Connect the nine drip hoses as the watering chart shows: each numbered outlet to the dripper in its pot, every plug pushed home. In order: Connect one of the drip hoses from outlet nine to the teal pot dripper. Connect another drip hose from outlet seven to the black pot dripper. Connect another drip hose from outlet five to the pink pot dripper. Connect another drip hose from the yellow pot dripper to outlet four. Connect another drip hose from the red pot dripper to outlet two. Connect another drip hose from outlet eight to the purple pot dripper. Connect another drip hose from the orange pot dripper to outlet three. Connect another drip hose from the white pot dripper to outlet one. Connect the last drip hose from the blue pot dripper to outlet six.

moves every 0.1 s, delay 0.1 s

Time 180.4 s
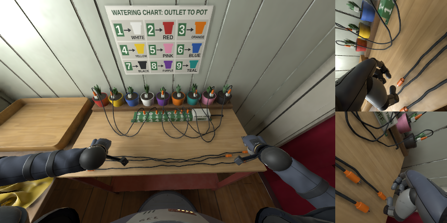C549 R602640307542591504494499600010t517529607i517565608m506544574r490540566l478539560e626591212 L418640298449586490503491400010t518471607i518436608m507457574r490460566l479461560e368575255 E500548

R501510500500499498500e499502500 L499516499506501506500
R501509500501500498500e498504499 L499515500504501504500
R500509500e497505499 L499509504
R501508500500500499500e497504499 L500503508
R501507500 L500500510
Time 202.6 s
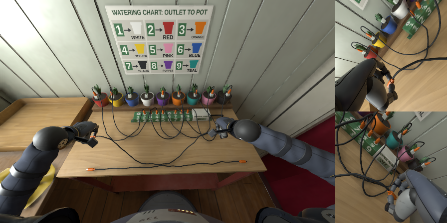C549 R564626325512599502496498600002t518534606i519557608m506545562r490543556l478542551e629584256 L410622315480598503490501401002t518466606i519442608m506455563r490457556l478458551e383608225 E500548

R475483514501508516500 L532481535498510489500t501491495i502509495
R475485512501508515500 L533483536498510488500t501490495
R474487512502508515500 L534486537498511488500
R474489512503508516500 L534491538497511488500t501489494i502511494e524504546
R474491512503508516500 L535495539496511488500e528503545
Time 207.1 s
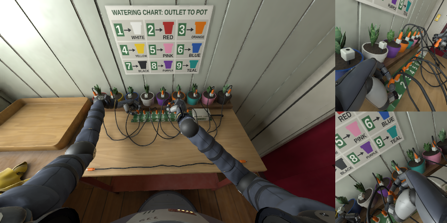C549 R500607356429542556561498579002t518534606i518557608m506545562r490543556l478542551e576625266 L452634364570559460446508416002t519466606i518443608m506455563r490457556l478458551e417607287 E500548

L499506500502500499500i504519488
L500507500502500499500
L500508500502500499500
L500510500
L500511500501500499500
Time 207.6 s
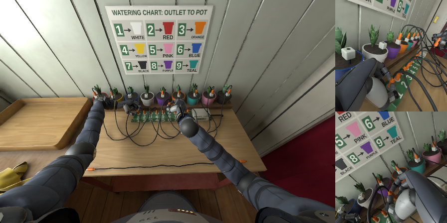C549 R500607356429542556561498579002t518534606i518557608m506545562r490543556l478542551e576625266 L452635365572559463447513417002t520466607i519443608m506455563r490457556l478458551e417607287 E500548

L500512500
hold
L500508500500500500500
hold
hold
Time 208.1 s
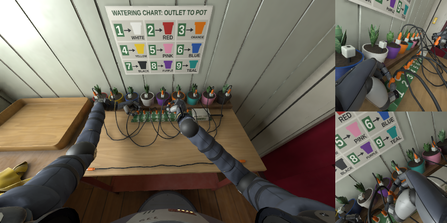C549 R500607356429542556561498579002t518534606i518557608m506545562r490543556l478542551e576625267 L452637365573559465447516417002t522466607i519443608m506455563r490457556l478458551e417607287 E500548

R493499500 L500504500t498489494i502510494
R485496498499500499500 L499501500500500500500t499500500i500501500
R481494497 Lt500502500i500499500
R480493496e484499508 Lt500503500i499497500
R477492496499499500500e487495514 L500501500t500504501i499496500
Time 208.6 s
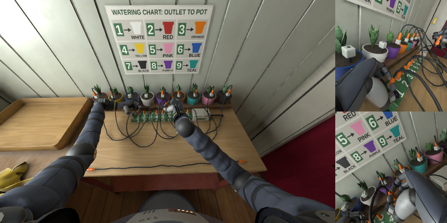C549 R495606354429543556561498579002t518534606i518557608m506545562r490543556l478542551e571625267 L452636365573559465447516417003t521467607i519442608m506455563r490457556l478458551e417608286 E500548

R475492497e488491519 L500499501t499504501i499494500m500501503r500501502l500501501
R474493499499499499500e484492517 L496492502t498502500m500501507r501503503l501502505
R474493501e478495513 L491484502500500501500t497501499m500502507r500501505l500501503
R473494504499499499500e476495512 L484475500501500503500m500500506r500501503l501502505
R474494508e476493512 L479467498502499504500m500500505r499499505l500501504
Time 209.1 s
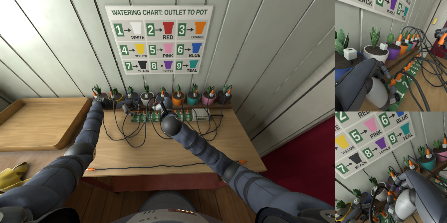C549 R482602353429544554560498580002t518534606i518557608m506545562r490543556l478542551e562622275 L451635365573559465447516417010t520471607i518436608m507456568r490459558l478460554e416607286 E500548

R478496513499499499500e480492512 L479460493502496508500t499500500r500499505
R482499518e484491513 L482457486502494512500r500499503
R486500521499499500500 L486462480502492513500r500500502l501500501
R489500523499499500500 L488473477501490514500r500501501l501500501
R494502526t500506498i501494497 L489484474501490514500
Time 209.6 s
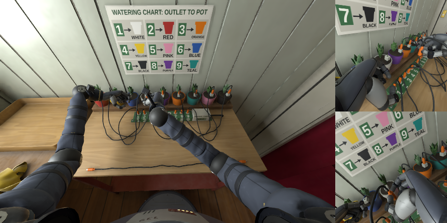C549 R469600361428546552558499581002t518534606i518557608m506545562r490543556l478542551e552618282 L440614360563573474453510412010t518471606i518435608m507457574r490458565l478461558e405608278 E500548

R499505527t501507497i502493496e498489512 L489490472502490514500r500501501
R501505526t501508496i502492495e504486516 L488494470501490514500
R501505525t501509496i501491495e505484517 L488496469500490515500m500500501
R500507523t501510495i501490494e501488512 L488499469500490515500
R498507521e496492508 L488500469500491515500
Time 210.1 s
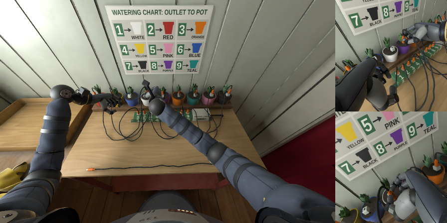C549 R467603376428547552558499581002t518534606i519557608m506545562r490543556l478542551e550611290 L433609344544589487470501404010t518471606i518435608m507457574r490460566l479461559e393610262 E500548

R496507518500501501500e496491508 L488503468499491515500
R495507515501501501500e499488510 L487505468498491515500
R495507513501501501500t501508496i502491495e499488510 L488507468497491515500
R495508511501502502500t501509496e498489509 L488509467497491515500
R494507508t501506497i501493496e497491507 L487511467496491515500
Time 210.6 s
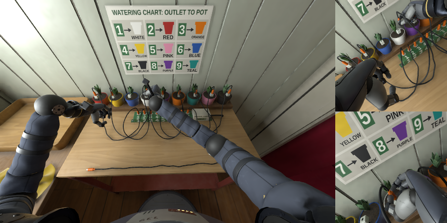C549 R465607386428545553559499581002t517534606i518557608m506545562r490543556l478542551e549605295 L425611327518598492490493401010t518471606i518435608m507457574r490460566l479461559e384608247 E500548

R495505506501501501500t501504499i501495498e496493505 L487513467495491515500
R495504505501501501500e496494504 L487516467495491515500
R496504504501501501500t501504498e496495503 L488518467494491515500e488487479
R498502502e498497502 L488520468493492514500e484480483
R500501501 L488522469491492514500e481476488
